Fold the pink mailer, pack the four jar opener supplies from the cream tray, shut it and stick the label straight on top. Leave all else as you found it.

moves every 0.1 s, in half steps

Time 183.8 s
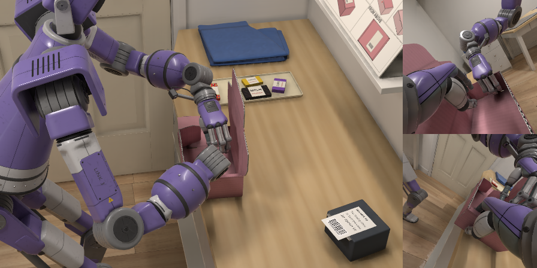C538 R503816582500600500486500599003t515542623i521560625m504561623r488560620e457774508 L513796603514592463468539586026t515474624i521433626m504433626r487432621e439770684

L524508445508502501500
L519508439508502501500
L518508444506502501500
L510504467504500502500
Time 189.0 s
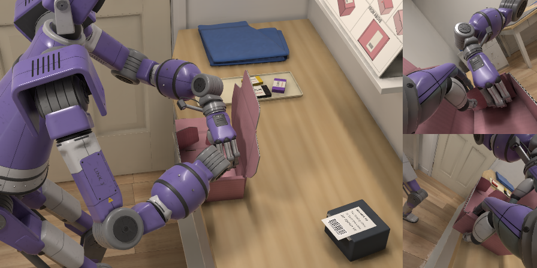C538 R503816582500600500486500599024t515527624i520567625m504566625r488567621e457774508 L517798592512594468470534589026t515474624i521433625m504433626r487432621e449771674

Ri501500500
hold
hold
L501504488500498500500
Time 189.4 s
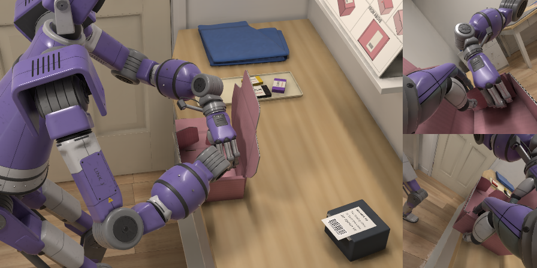C538 R503816582500600500486500599024t515527624i521567625m503567625r488567621e457774508 L517798592512594468470534589026t515474624i521433625m504433626r487432621e449771674

L501510476500494500500
Rm501500500 L502514480
L501516492
R500500500 L500516500
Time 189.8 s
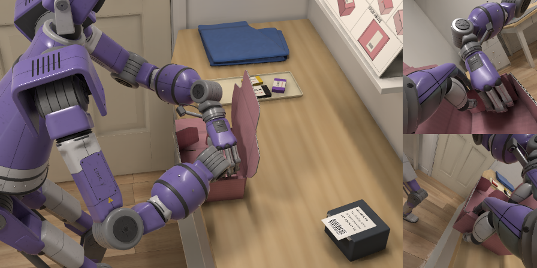C538 R503816582500600500486500599024t515527624i521567625m504567625r488567621e457774508 L518800588513594468468535588026t515474624i521433625m504433625r487432621e449772671

L498516502
L498520504
L499522506i500500501
Rm500499500 L498522504
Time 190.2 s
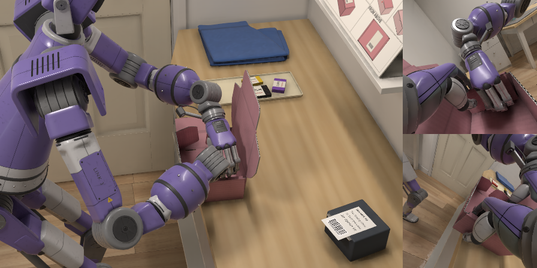C538 R502816582500600500486500599025t515527624i521567625m504567625r488567621e457774508 L517801589513593466468536587027t515474624i521430626m504433626r487432621e448773671

hold
Li500503500
Li500504500
Li500505499
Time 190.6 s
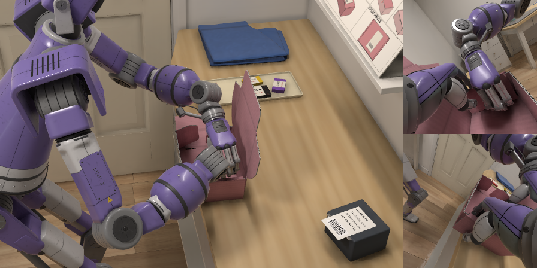C538 R502816582500600500486500599025t515527625i521567625m504566625r488567621e457774508 L517801589513593466468537587028t515474624i521430626m504433626r487432621e448773672

L500510502i500506499
Ri500499501r500498500 L500500500
R502500498i500496501r500496500 L500492498i500505500
R502498496i500495500r500496500 L500488500
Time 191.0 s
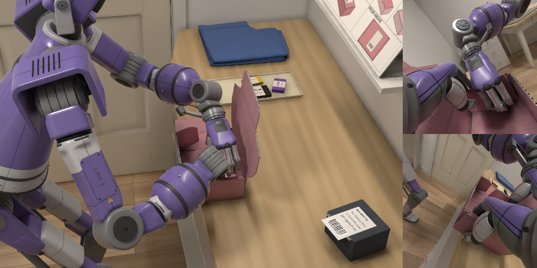C538 R503817582500600500486500599024t515527624i521566626m504567626r488565621e457774508 L517800589513594467468535588026t515474624i521434625m504433626r487432621e449773672

R501498494t500503499i500498499r500495500 L500490500
R499500494t500508498i499498498m500498499 Li500498500
R499500494t501510498i499497499m500497499r500499500 Li500497500
R502498496r500498499
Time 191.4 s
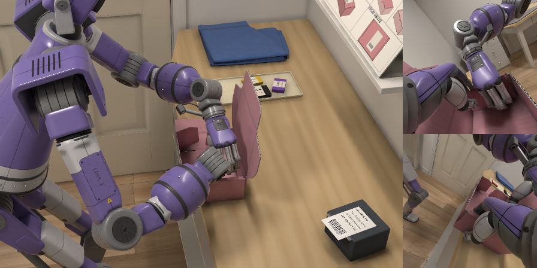C538 R503816581500600500486500599018t515531624i521563625m504564625r488562622e456774507 L517799589513594468468534588026t515474624i521434625m504433626r487432621e449772672

Ri500497500
Rt500505499i500496499m500499500
Ri500496499m500498500
hold
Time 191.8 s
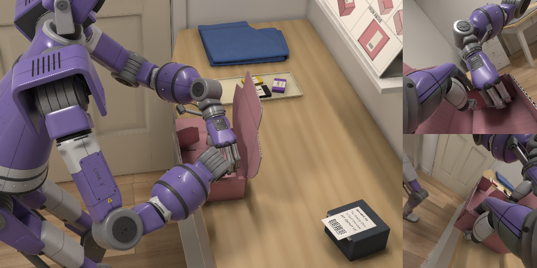C538 R503816580500600500486500599014t515533624i521562625m504563625r487561621e457774507 L517799589513594468468534588026t515474624i521433625m504433626r487432621e449772672

Rt500505499i500496499
hold
Rt500506499m500499500
Ri500496499m500498500
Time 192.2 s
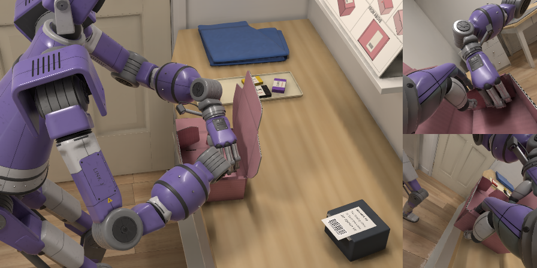C538 R503816580500600500486500599013t515534624i521561625m504562625r487561621e457774507 L517799589513594468468534588026t515474624i521433625m504433626r487432621e449772672

hold
Ri500495499m500498499
Rt500506498m500498499
hold
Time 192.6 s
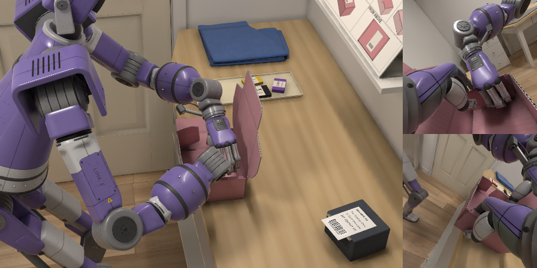C538 R503816580500600500486500599011t515535624i521560625m504561625r488561621e457774507 L517799589512594468468534588026t515474624i521433625m504433626r487432621e449772672

hold
Ri500495499 L502504500
Rt501509497i499493498m500497499 L502508498
R500500498t501512496i499491497m500496499 L500510498
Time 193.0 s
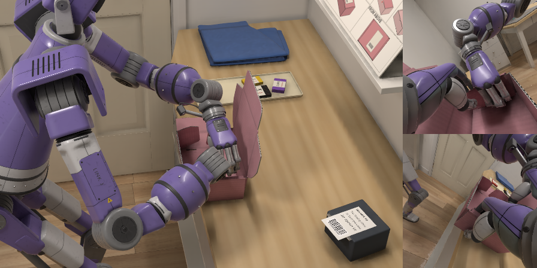C538 R503816580500600500486500599009t515536623i521559625m504560624r488560621e457774507 L518800588512594468468534588026t515474624i521433625m504433626r487432621e449772671

hold
R500498498m500497499 L500504500
R500498498m500497499
Ri500492497
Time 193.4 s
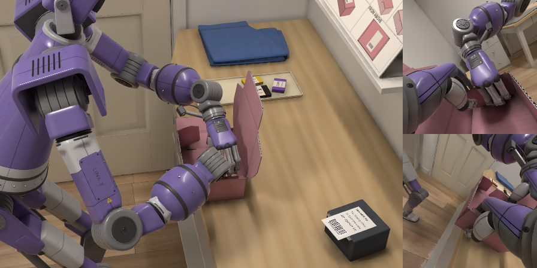C538 R503816580500600500486500599005t515538623i521558625m504559624r488560621e456774507 L518800588513594468468535588026t515474624i521433625m504433625r487432621e449773671

hold
hold
R500500500 L498508502
R500502500 L498512504
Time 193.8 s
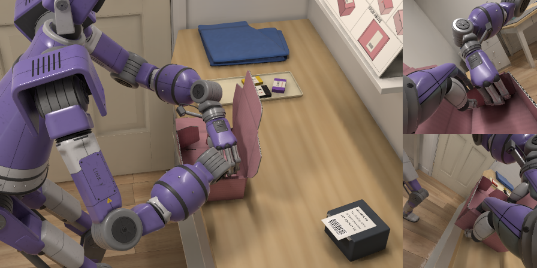C538 R503816580500600500486500599005t515538623i521558624m504559624r488560621e456774507 L518800588513594467468535588026t515474624i521432625m504433625r487432621e449773671

R500502500 L498516504
R500502500 L500518504
L500520504
R502500500 L501522506
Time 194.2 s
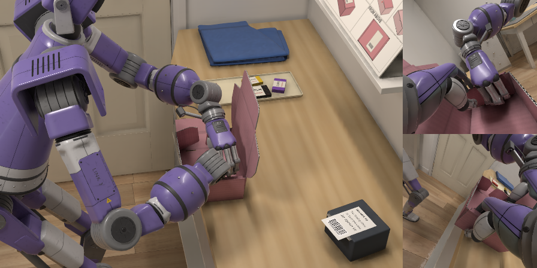C538 R503817580500600500486500599005t515538623i521558624m504558624r488560621e456774507 L517801589513593466468536588027t515474624i522430625m504433625r487432621e448773672

R502500500 L500522504i499503500
Li499504500
Li499505500
Li499506499
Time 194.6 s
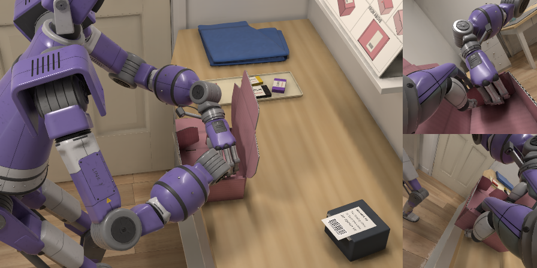C538 R503817580500600500486500599005t515538623i521558624m504558624r488560621e456774507 L517801589513593466468537587028t515474624i522429626m504433626r487432621e448773672

Li499507499
hold
Li499508499
R504498500
Li498509499
Lm500499500
Li499510499
hold
Rt502519493i499487495m500494497r500498500 L503522506i499510498
R502498500t504531485i499480490m500490495r500496499 L503524506i499511498
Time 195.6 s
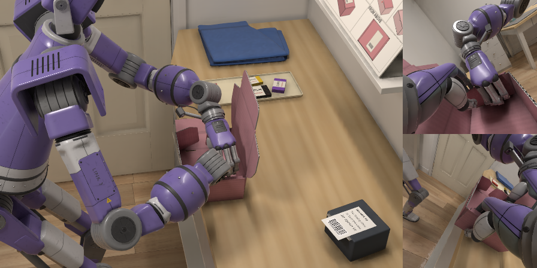C538 R503817580500600500486500599005t515538623i521558624m504558624r488560621e456774507 L517801589513593465468537587027t515474624i521431626m504433625r487432621e448773672

Rt502516494i499490496m500495498r500499500 L503526506
Rt500499500i502500500m501500500r500501500
Rt501498500i503501500m501501500r500503500 L501528506i499512497
Rt500497500i501502500m500502500r500503500
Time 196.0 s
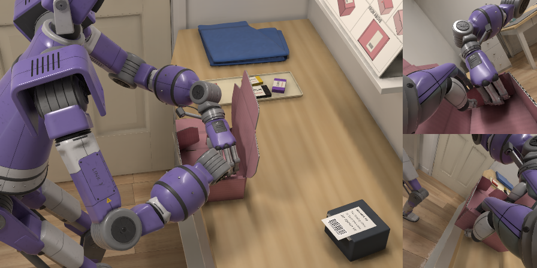C538 R503817580500600500485500599007t515537623i520559625m504559625r487560621e456774507 L517801589513593465468537587027t515474624i521431626m504433625r487432621e448773672

Rt500498500i500502500m500502500r500503500 L501524506
Rt500498500m500502500 L502518504i499513497
L502510502
L502502502
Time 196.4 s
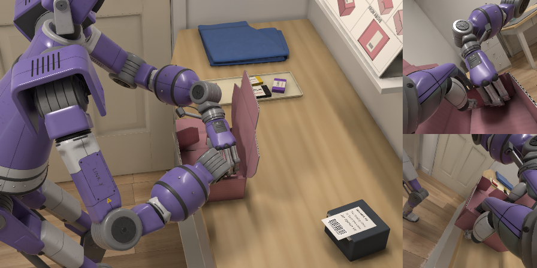C538 R503817580500600500486500599013t515535623i521562625m504563625r487563621e456774507 L517801589513593466468537587026t515474624i521432626m504433625r487432621e448773672

L502494502i500513497
Ri501499499 L502488504
L500486502i500507498
Li500494501
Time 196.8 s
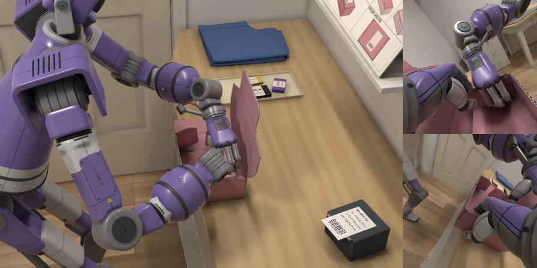C538 R503817580500600500486500599014t515534623i522562624m504563625r487563621e456774507 L518799589513594468468535588021t515474624i520444623m504432625r487432621e449772672

Li500490502
Li501491502
Ri499498500m500499499
Rt501501499
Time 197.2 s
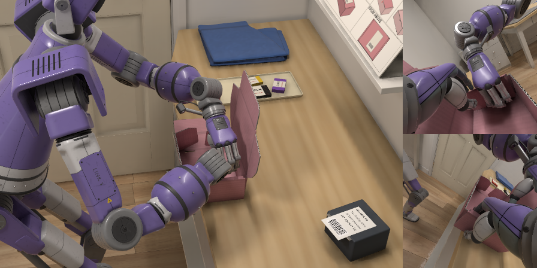C538 R503817580500600500486500599014t515533623i521562624m504562624r487563621e456774507 L518798589513594468468534588026t515474624i521433625m504432625r487432621e449772672

Li500499500
R498502500t501502499
hold
R498502500
hold
Rt500503500
L498500502500498500500t500503500i500497500m500497500r500497500
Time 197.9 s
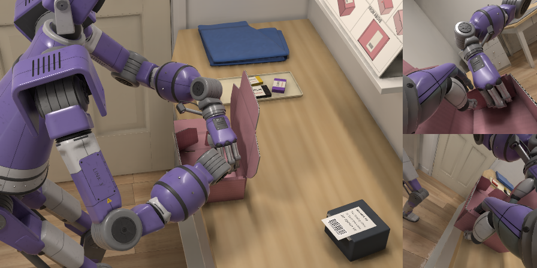C538 R503817580500600500486500599013t515533623i521561625m504562624r487563621e456774507 L518798589513594468468534588026t515474624i521433625m504432625r487432621e449772672

L490494517502486504500t500509500i500491500m500491500r500491500
L480486533505472507500m500492500
Ri501499500 L474484537505466509500
L474482539505464509500
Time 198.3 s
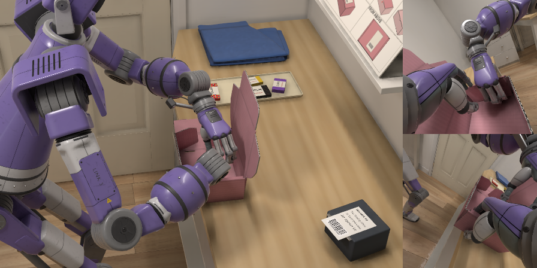C538 R503817580500600500486500599013t515534623i521561625m504562624r487563621e456774507 L513796596513595473449530581044t515482624i521424625m504424625r487423622e444773676

L478484539505466509500
Rt501503499 L478488541505466509500t500502500i500498500m500498500r500498500
L483492544505464509500t500508500i500493500m500493500r500492500
Ri499499500 L487494548505464509500t500513500i500487500m500488500r500487500
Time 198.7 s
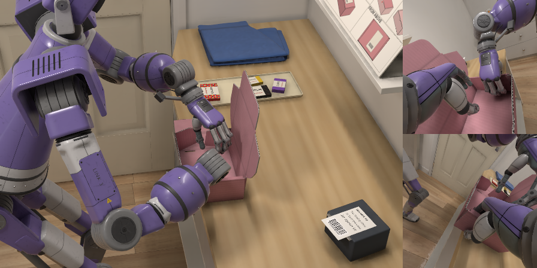C538 R503817580500600500486500599012t515535623i522561625m504562624r487563621e456774507 L509793605513597480428523565054t515487624i521419625m504419625r487418622e436775680

L489496548505466509500t500516500i500484500m500484500r500484500
Ri499499499 L490498549507466509500t500512500
L492500549507464507500
Rt500502499 L492500549505464509500
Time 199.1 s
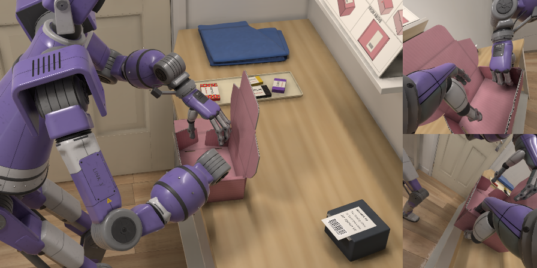C538 R503817580500600500486500599012t515535623i521561624m504562624r487563621e456774507 L507793616511599487412516544082t515502624i521405625m504405625r487405622e431776682

Rm500500501 L492500551505464509500
Ri500499500 L492500551507466509500
L492502551507466509500
L493502549505466509500
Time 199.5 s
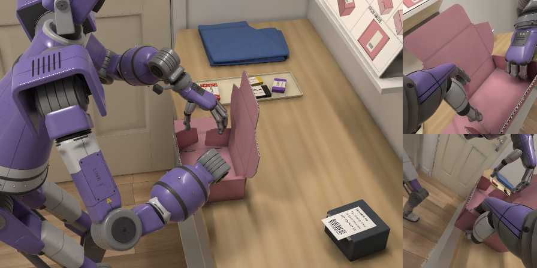C538 R503817580500600500486500599013t515535622i521562624m504562625r487563621e456774507 L505793627506600493402508520082t515502624i521405625m504405625r487404622e427776682

L493506549505464509500
L495512547507466509500
Rt500502500 L497518545507466509500e498502498
Ri501499500 L499522540505468509500e498502498
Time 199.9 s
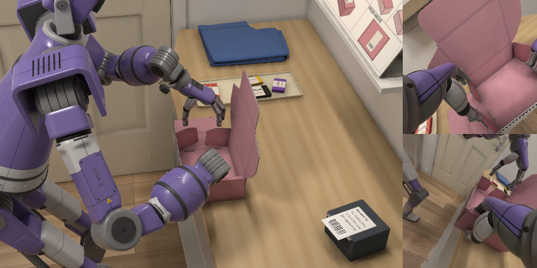C538 R503817580500600500486500599013t515534623i521562624m504562625r487563621e456774507 L504796637501600498400501495082t515502624i521405625m504405625r487404622e426777682

L499516524505480506500
L499506508502492502500
hold
hold
Ri499499499m500500499 L502506498500502500500
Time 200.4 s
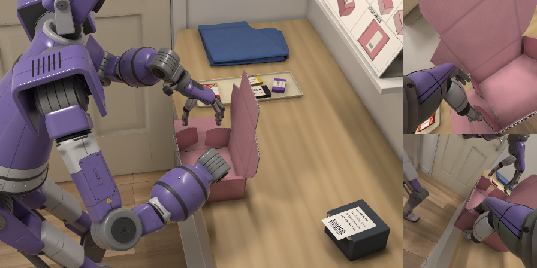C538 R503817580500600500486500599013t515535623i522562625m504562625r487563621e456774507 L504797640499600499401499488082t515502624i521405625m504405625r487404622e425778681

L502512498
L502514498500502500500
L500512500t500497500i500502500m500503500r500503500
Ri500498500 L500508500t500493501i500504501m500502500
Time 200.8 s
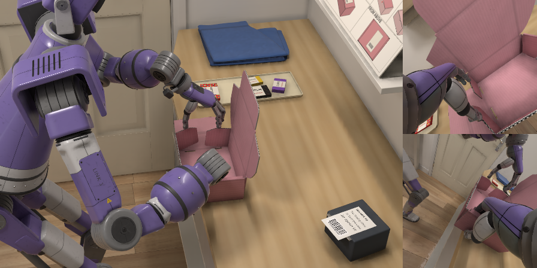C538 R503817580500600500486500599013t515535623i521562624m504563624r487563621e456774507 L504800639499600499401499490081t515501624i521406625m504406625r487405622e424778681

L500506500t500498500i500502500r500502500
Lt500498500i500502500r500503500
Rt500501499 L498508500t501485500i500509501m500505500r500505500
L498510500500502502500t502468497i499519500m500510499r500505500
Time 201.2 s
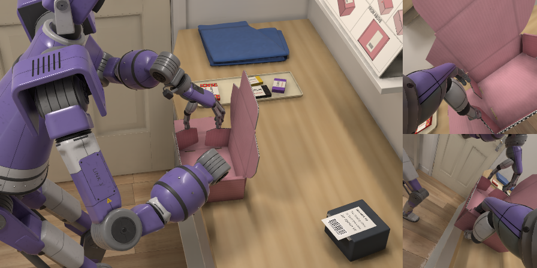C538 R503817580500600500486500599013t515534623i521562625m504563624r487563621e456774507 L504800639500600499401500490073t515496625i521408625m504408625r487410622e424778681

Lt503457492i499526498m500514498
L500508500t502468491i499522496m500514498
Lt498518502i501495500m500503501r500507500
Rt501502500 Lt497535506i501482502m500492502r500501500
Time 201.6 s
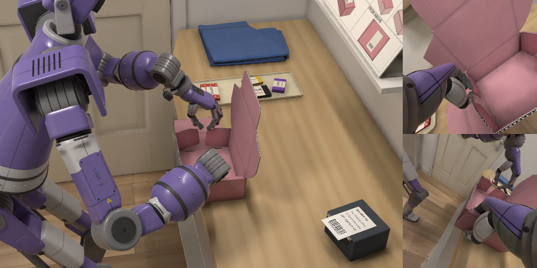C538 R503817580500600500486500599013t515534622i521561624m504563624r487563621e456774507 L504801639499600499400499491019t517461620i520431624m504423624r487414622e424778681

Li501483502r500499500
Lt500516500i500487500m500494500
Rt500501500 Lt500507500i500491500
L500500500i500492500
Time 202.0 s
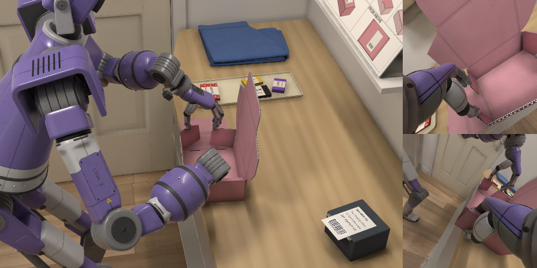C538 R503817580500600500486500599012t516535623i521561625m504563624r487563621e456774507 L504801639499600499400499491063t515492624i521415625m504414625r487414622e424778681

Lt500503500i501493500
hold
hold
Rt499500500 Lt499501500
L502502500500500500500t499500500i500497499
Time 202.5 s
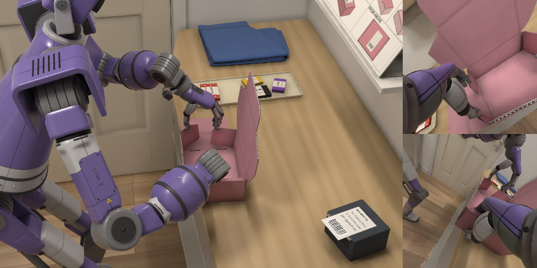C538 R503817580500600500486500599012t516535623i521561625m504563624r487563621e456774507 L504801639499600499400499490067t516494624i521412626m504413625r487413622e424778681

L502502500502500498500i500498499
R500498498 L502500502t499499500
L502500502502500498500i500499500
Li500501501
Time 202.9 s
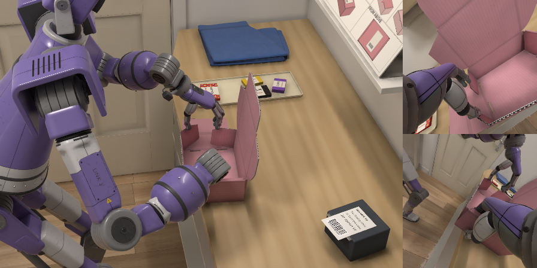C538 R503817580500600500486500599013t515534623i521562625m504563624r487563621e456774507 L504801639501600500400501490067t515494624i521410625m504413625r487413622e424778681

Lt500499500i500502501
Li500503501
Li500503500
hold
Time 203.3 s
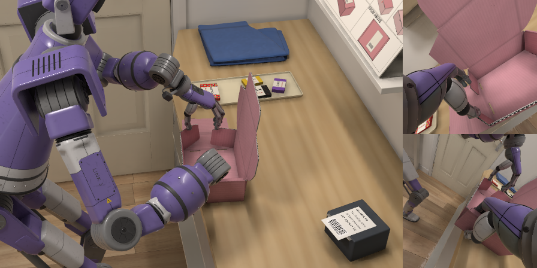C538 R503817580500600500486500599013t515534623i521561625m504563624r487563621e456774507 L504801639501600500400501490065t515493624i521412626m504413625r487413622e423778681

L500494500i500502500
L498482500i501500500
L498474498498504500500i500499500
L500476498500510500500i500499500
